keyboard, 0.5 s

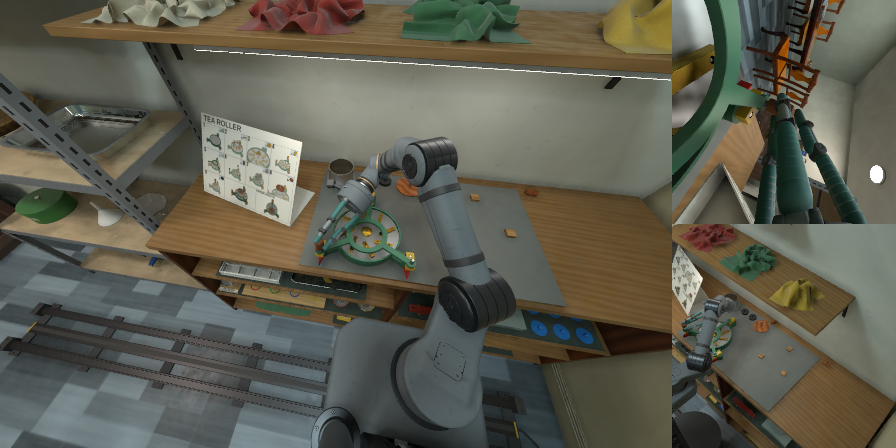R -46 563 350, -62 36 -70, 50 -50 -71, 30. Base. Camera 675, 0 81 59, 100 0 0

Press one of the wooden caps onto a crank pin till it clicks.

> f6 x11
